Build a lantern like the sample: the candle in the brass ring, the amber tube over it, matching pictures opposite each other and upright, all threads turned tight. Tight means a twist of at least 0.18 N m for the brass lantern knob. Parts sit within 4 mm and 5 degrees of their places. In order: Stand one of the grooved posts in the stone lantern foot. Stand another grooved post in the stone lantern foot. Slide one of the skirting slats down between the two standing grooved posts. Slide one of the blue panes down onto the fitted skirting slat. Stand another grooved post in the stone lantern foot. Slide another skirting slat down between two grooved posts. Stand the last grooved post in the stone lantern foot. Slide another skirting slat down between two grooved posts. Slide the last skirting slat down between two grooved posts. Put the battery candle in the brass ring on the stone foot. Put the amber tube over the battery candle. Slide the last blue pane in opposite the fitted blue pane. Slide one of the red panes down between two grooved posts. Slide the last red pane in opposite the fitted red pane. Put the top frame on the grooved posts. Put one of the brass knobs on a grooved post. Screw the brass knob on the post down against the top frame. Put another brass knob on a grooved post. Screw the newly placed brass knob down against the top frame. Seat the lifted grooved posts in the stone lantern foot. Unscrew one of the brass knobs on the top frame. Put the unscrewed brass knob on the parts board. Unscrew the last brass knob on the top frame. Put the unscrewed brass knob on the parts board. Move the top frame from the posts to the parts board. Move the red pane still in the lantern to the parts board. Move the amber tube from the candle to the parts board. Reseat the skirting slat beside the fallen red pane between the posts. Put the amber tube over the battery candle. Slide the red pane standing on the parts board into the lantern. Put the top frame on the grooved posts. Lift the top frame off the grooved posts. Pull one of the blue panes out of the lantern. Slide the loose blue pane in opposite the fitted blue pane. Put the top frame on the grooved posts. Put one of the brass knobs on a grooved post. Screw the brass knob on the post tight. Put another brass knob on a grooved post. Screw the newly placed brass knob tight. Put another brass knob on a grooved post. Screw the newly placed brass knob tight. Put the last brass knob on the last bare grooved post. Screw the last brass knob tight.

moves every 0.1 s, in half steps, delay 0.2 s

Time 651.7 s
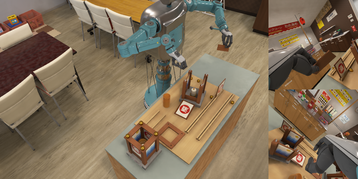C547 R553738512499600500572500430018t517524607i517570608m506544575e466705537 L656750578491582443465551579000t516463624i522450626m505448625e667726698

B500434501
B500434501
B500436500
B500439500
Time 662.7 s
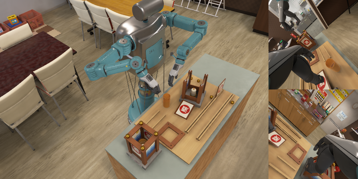C547 R506738463499600500572500431018t517524606i517570608m506544575e417705486 L544764507501600499557500582070t515496624i522411625m504411625e604707584

L465590486501504503500
L478580491
L488566497
L496538499
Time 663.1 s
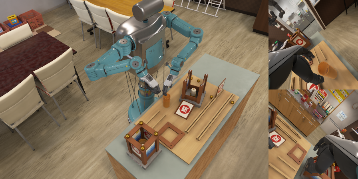C547 R506738463499600500572500431018t517524607i517570608m506544575e417705486 L535783504500600500559500580070t515496624i522411625m504411625e596718577

hold
L502500501500500500500
hold
hold
hold
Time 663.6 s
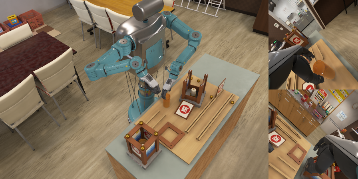C547 R506738463499600500572500431018t517524607i517570608m506544575e417705486 L534790504500600500559500580070t515496624i522411625m504411625e594724576

hold
L498516499
L499534497
L501542498
L500538500
L500524500
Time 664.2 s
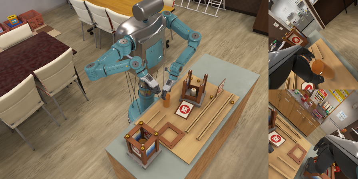C547 R506738463499600500572500431018t517524606i517570608m506544575e417705486 L534793503500600500559500581070t515496624i522411625m504411625e593726576

hold
hold
Lt500497500i500503500m500503500
Lt500495500i500505500m500505500
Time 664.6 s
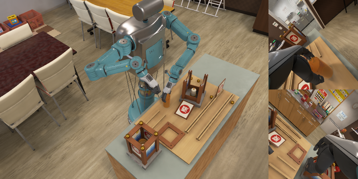C547 R506738463499600500572500431018t517524607i517570608m506544575e417705486 L534799503500600500559500581070t515496624i522411625m504411625e592729576

Lt500495500m500505500
Lt500495500i500505500m500505500
Lt500496500i500505500m500505500
Lt500496500i500505500m500505500
Lt500496500i500505500m500505500
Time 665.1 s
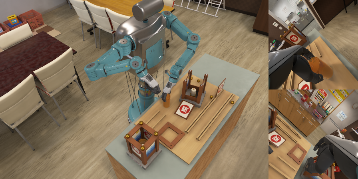C547 R506738463499600500572500431018t517524607i517570608m506544575e417705486 L534799503500600500559500580060t515491624i522416625m504416625e592729576

Lt500496500i500505500m500505500
Lt500496500i499500500m500505500
Lt500499500i500501500m500501500
Lt500495500i500503500
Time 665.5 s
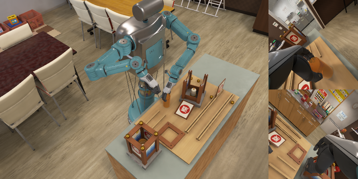C547 R506738463499600500572500431018t517524607i517570608m506544575e417705486 L534799503500600500559500580051t515487624i522421625m504422625e592729576

Lt500493499i500505499m500501499
Lm500502499
Lt500493499i500505499m500504499
hold
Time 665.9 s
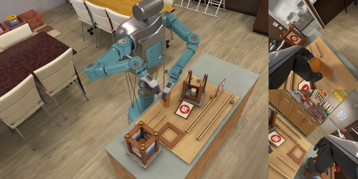C547 R506738463499600500572500431018t517524607i517570608m506544575e417705486 L534799503500600500559500580050t515486624i521421625m504422625e592729576

Lm500503500
hold
L500496500
L500482500
L500464500
L500458500
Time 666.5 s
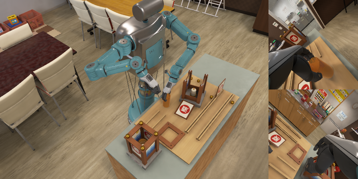C547 R506738463499600500572500431018t517524607i517570608m506544575e417705486 L534798503500600500559500580049t515487624i522422625m504423626e592729576

L500462500
L500478500
hold
hold
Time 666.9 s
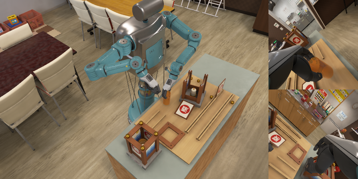C547 R506738463499600500572500431018t517524606i517570608m506544575e417705486 L534790503500600500559500580049t515487624i522422625m504423626e593725576

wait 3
L500498500
hold
hold
L500500500
L500494500
L500464500
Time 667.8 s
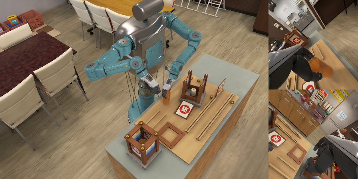C547 R506738463499600500572500431018t517524607i517570608m506544575e417705486 L534790503500600500559500580049t515487624i522422625m504423626e594724576

L500428500
L502402501
L506392502
L512388503
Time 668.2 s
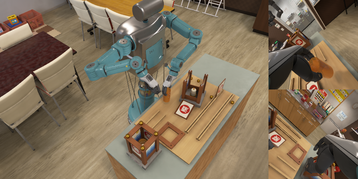C547 R506738463499600500572500431018t517524607i517570608m506544575e417705486 L534780503500600500559500581049t515487624i522422625m504423626e595720576

L517388505501500498500e513434510
L525390508e517436517
L537394510e519444523
L552404514500500500500e526458532
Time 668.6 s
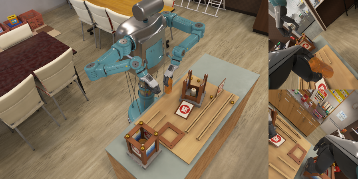C547 R506738463499600500572500431018t517524606i517570608m506544575e417705486 L537756504501600500559499581049t515487624i522422625m504423626e598707578

L568416518e531466540
L583436524e537480549
L597458527498500499500e539488554
L605482528
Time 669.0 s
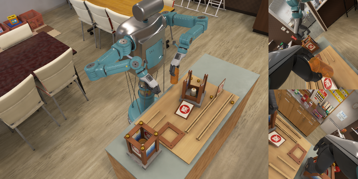C547 R506738463499600500572500431018t517524606i517570608m506544575e417705486 L550736508501600500559500581049t515487624i522422625m504423626e603698584

L609500530501500498500
L607518529
L601534527t501493500i499505500m500503499
L584558522
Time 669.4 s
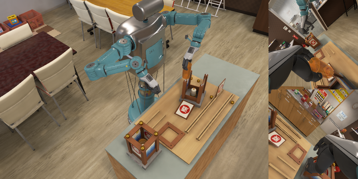C547 R506738463500600500572500431018t517524607i517570608m506544575e417705486 L572733514502600499559500580049t515487624i522422625m504423626e612698596

L564582519e515542532
L535600509499500497500e509548525
L512608503e502552512
L500606500e498552506
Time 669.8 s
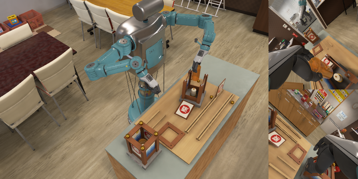C547 R506738463499600500572500431018t517524607i517570608m506544575e417705486 L588747518502600499559500580049t515487625i521422625m504423625e617706605

L498602499e495548502
L498598499e494546500
L500592500
L500584500
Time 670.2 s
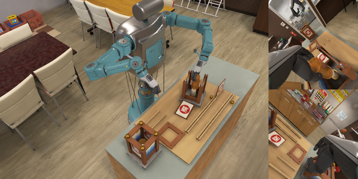C547 R506738463499600500572500431018t517524607i517570608m506544575e417705486 L589770518503600499559500580049t515487625i521422625m504423625e617717607

L500570500
L499544502
hold
hold
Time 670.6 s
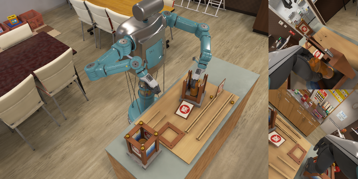C547 R506738463499600500572500431018t517524607i517570608m506544575e417705486 L589787518503600499559500580049t515487625i521422625m504423625e614727607

hold
hold
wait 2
L501500496505500504500
L501500496509500506500
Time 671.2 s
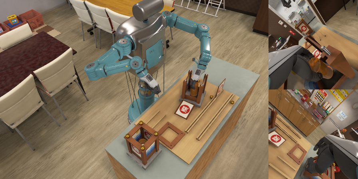C547 R506738463499600500572500431018t517524607i517570608m506544575e417705486 L589787519503600499559500580049t515487625i521422625m504423625e614728607

L499502497
L501504498
hold
Lt499493499
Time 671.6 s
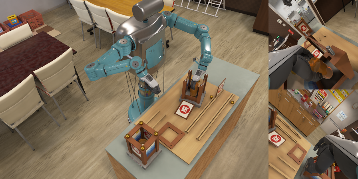C547 R506738463499600500572500431018t517524607i517570608m506544575e417705486 L589788518500600502559498580049t515487625i521422625m504423625e613728605

hold
hold
hold
L497500501
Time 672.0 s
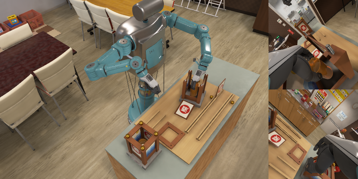C547 R506738463499600500572500431018t517524607i517570608m506544575e417705486 L589788518500600502559498580049t515487624i521422625m504423625e613728605

hold
L499502502
L499504502
L500508500
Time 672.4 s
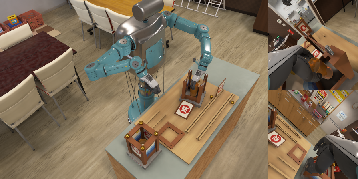C547 R506738463499600500572500431018t517524606i517570608m506544575e417705486 L589788518500600502559498580049t514487624i521422625m504423625e613728605

L500510500
hold
hold
hold
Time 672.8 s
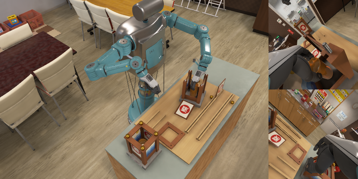C547 R506738463499600500572500431018t517524607i517570608m506544575e417705486 L589790518500600502559498580049t514487624i521422625m504423625e613729605

hold
hold
L500506500
L500510500
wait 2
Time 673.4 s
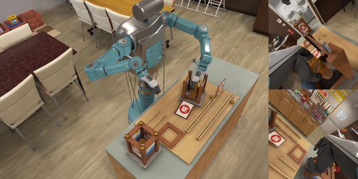C547 R506738463499600500572500431018t517524607i517570608m506544575e417705486 L589790518500600502559498580049t514487624i521422625m504423625e613729605

hold
L500500500t501496500i500502500m500501500
Lt500501500i500501500m500501500
Li500499500m500499500
Lt500502500i500498500m500498500
Lt500502500i500497500m500497500
Lt500503500i500497500m500497500
Lt500505500i500494500m500492500
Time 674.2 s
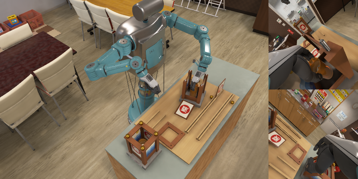C547 R506738463499600500572500431018t517524607i517570608m506544575e417705486 L589791518500600502559498580053t514489624i521421625m504422625e613730605

Lt500503500
Lt501501500i500496500
hold
hold
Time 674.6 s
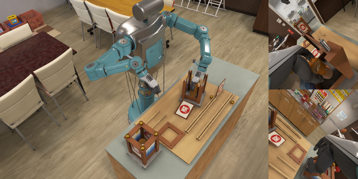C547 R506738463499600500572500431018t517524607i517570608m506544575e417705486 L589791518500600502559498580064t514493624i521415626m504414625e613730605

hold
L500466500t500493500i500505500m501506500
L504434500500496500500t500488500i500511500m501511500e513460505
L514420501500482500500t500487500i500512500m500512500e518450514
L523424502500470500500t500489500i500512500m500512500e519452523
L527426502500464500500t500490500i500512500m500512500e517454522
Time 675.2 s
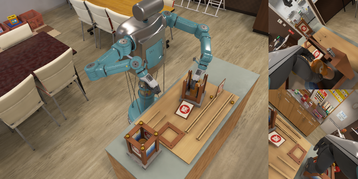C547 R506738463499600500572500431018t517524607i517570608m506544575e417705486 L589784518500600502559498581054t515487624i521419626m504419625e614726605

L532428502500462500500t500492500i500506500m500505500
L535434503500462500500t500497500i500505500m500505500
L538442502500462500500t500497500
L546452503500462500500t500498499i500504499m500503499
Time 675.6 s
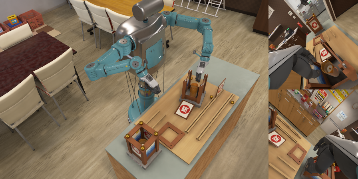C547 R506738463499600500572500431018t517524607i517570608m506544575e417705486 L594770519500600502540498592029t515476624i521432626m504432626e618716610

L552462503500462500500t500499500i500501500m500501500
L559472504500462500500t500499500
L563480503498462499500i500499500
L569492504498460499500
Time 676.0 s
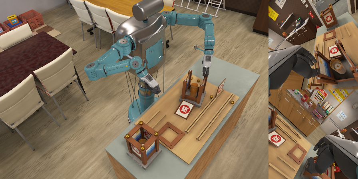C547 R506738463499600500572500431018t517524607i517570608m506544575e417705486 L604758519499600502509498600022t515472624i521436625m504435625e619710614

L573500505500460500500e502490512
L571508504500462500500e501492503
L569516506501462498500
L562528505501462498500
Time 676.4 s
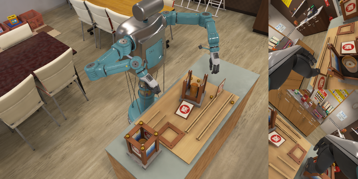C547 R506738463499600500572500431018t517524606i517570608m506544575e417705486 L618755520499600501480499598022t515472624i521435625m504435626e620708616

L554538504498462499500
L546550503498462499500
L542560502501462498500
L536570501501464498500
